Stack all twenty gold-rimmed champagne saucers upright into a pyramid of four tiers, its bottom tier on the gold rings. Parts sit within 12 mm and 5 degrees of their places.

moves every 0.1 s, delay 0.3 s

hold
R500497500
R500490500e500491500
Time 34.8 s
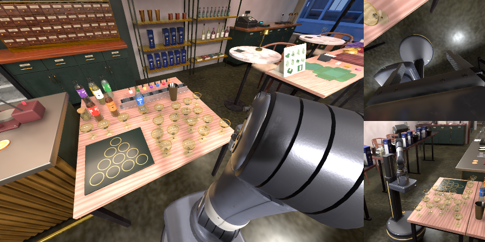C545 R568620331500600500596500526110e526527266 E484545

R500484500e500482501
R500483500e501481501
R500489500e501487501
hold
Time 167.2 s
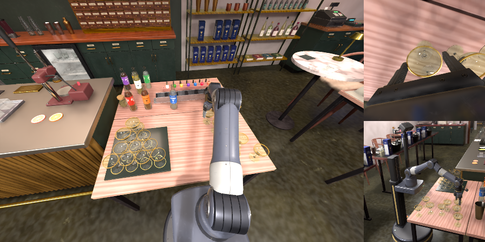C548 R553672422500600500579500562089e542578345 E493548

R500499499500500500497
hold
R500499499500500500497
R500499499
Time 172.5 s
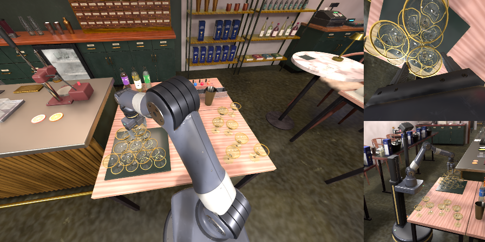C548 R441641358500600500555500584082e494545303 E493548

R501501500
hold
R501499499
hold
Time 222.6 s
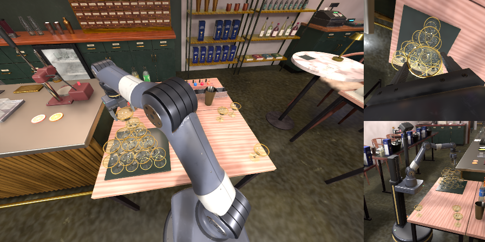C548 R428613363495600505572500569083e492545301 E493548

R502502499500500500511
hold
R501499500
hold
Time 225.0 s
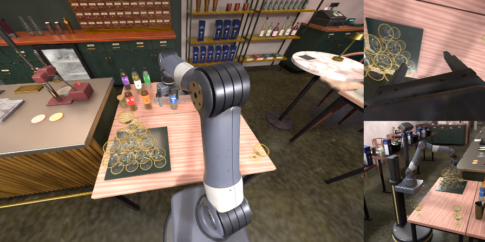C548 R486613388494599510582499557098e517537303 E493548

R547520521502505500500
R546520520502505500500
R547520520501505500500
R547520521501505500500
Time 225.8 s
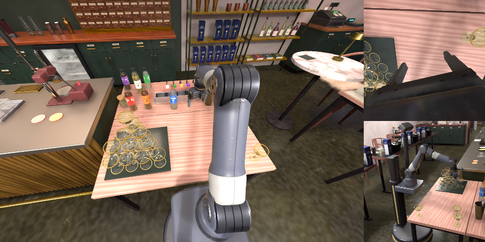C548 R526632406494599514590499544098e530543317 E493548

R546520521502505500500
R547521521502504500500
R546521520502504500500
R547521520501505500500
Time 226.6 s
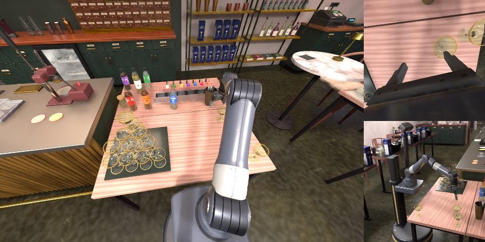C548 R567651424494598517595500531098e549563335 E493548

R513522506501503500500
R506515503
R503507500
R501502499501501500500
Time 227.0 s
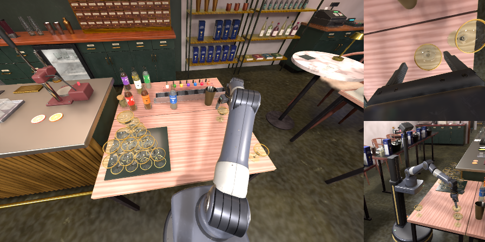C548 R581663429494598520597500525098e557576341 E493548

hold
hold
hold
hold
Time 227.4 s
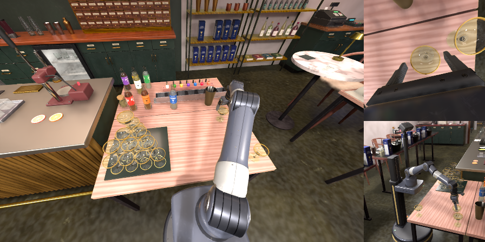C548 R582666430495598520597500524098e558580342 E493548

hold
R499499499
R498499499
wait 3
R501507498
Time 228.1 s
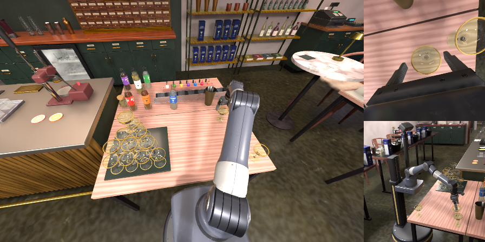C548 R581666430495598520597500524098e558579342 E493548

R502514497500500500497
R501515498
R500511499
R500506499500500500497
hold
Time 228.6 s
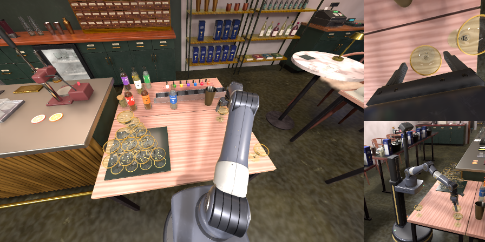C548 R582669429495598520597500524097e559580343 E493548

hold
R500498499500500500497
hold
R500499499500500500497
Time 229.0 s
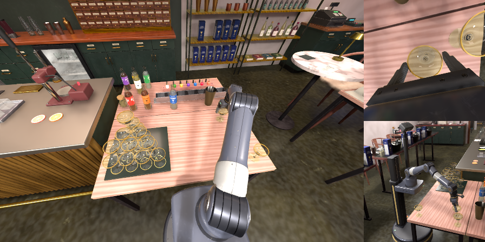C548 R582672429495598520597500524092e559582343 E493548

hold
R500499499500500500497
hold
R500499499500500499497
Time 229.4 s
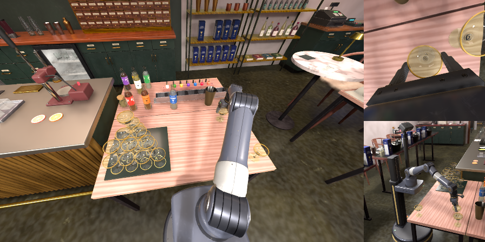C548 R582672429495598520597501524086e559582343 E493548

hold
hold
hold
R499492499
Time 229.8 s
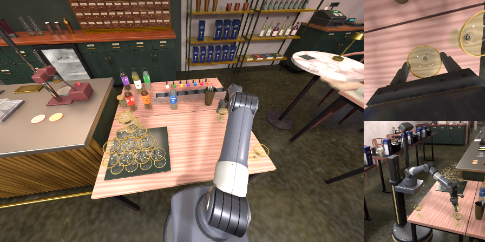C548 R582672429495598520597500524082e559582343 E493548

R499483499
R496471497501500500500
R491464494
R480460488
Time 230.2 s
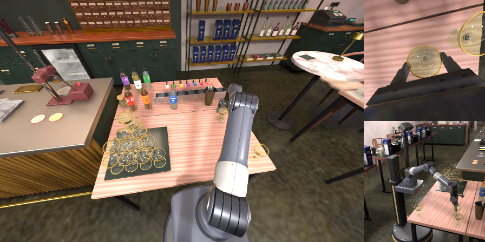C548 R582670429495598520597500524082e558581343 E493548

R470461483
R463466479
R460471476
R458473475
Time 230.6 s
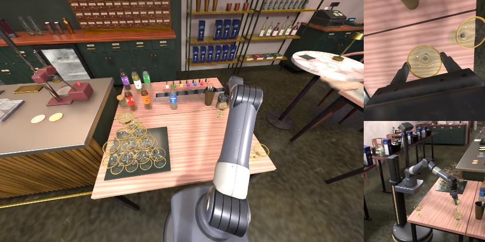C548 R575655426495598521597500523082e555571338 E493548

R458473475
R459473476
R459473476
R459474475
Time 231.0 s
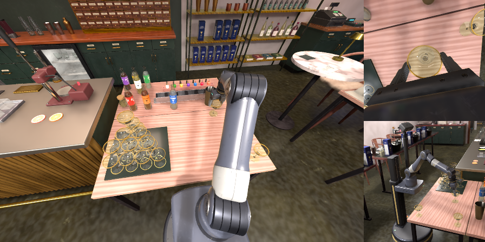C548 R558642417496598521597499523082e546554328 E493548

R458474475
R458473476
R458473476
R459473475
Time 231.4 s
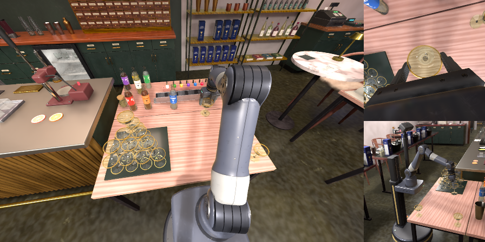C548 R539631407496598521597499523082e537543317 E493548

R459473475
R459473476
R459474476
R459474476
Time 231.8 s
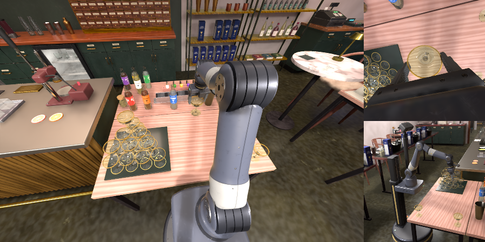C548 R521619397496598521597499523082e530536305 E493548

R459474476
R459473477
R459473476
R460474476
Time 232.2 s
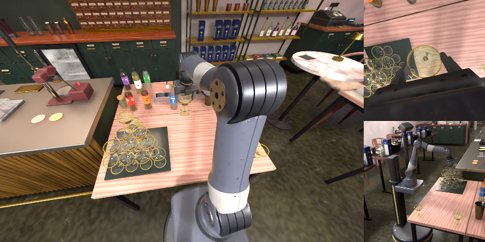C548 R502608387496598521597499523082e525532295 E493548

R460474477
R459473476
R459474476
R459476476
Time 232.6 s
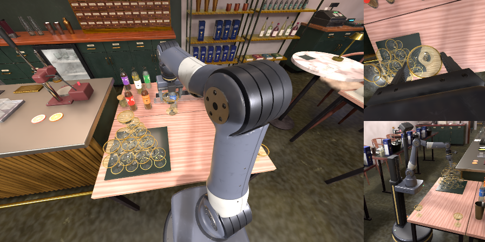C548 R484597377496598521597499523082e522530288 E493548

R457479475
R456485475
R454490474
R454495473
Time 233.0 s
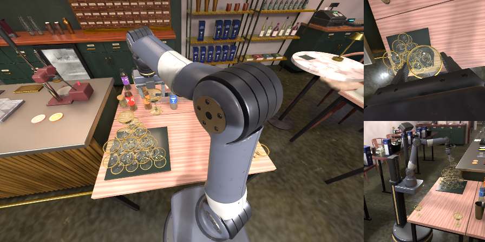C548 R465586367496598521597499523082e518530285 E493548

R454497473
R454499474
R456500474
R462503477
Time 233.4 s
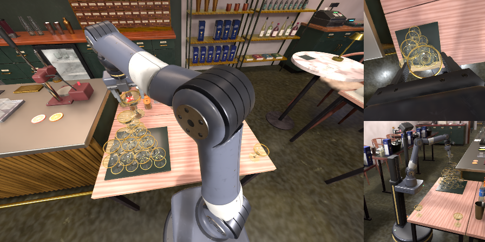C548 R444582356496598521597499523082e510531285 E493548

R469506482
R478507488
R487506492
R494502495
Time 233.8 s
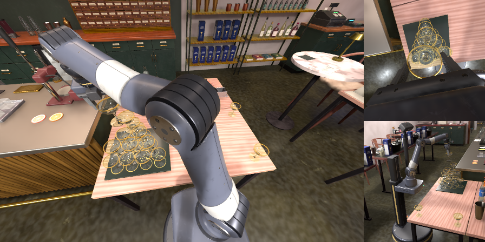C548 R426583346496598521597499523082e500535286 E493548

R499500498
hold
hold
R501499499
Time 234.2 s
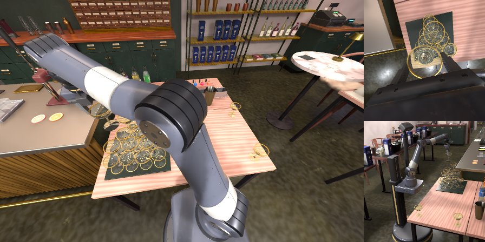C548 R420586343495598521597500523082e495537286 E493548

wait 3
R502499501
R503499501
hold
hold
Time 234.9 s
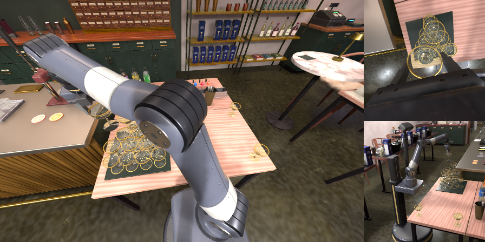C548 R420586343495598521597500523082e495537286 E493548

hold
R502507499
R502517499
R502526500499500500500
R502533500
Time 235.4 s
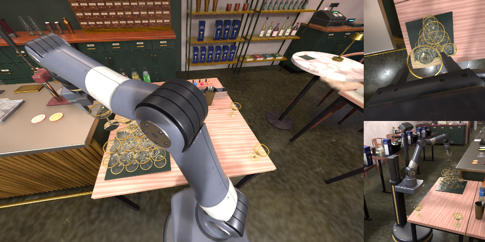C548 R420586343495598521597500523082e495537286 E493548

R502541500
R502545499
R502538499
R501528499
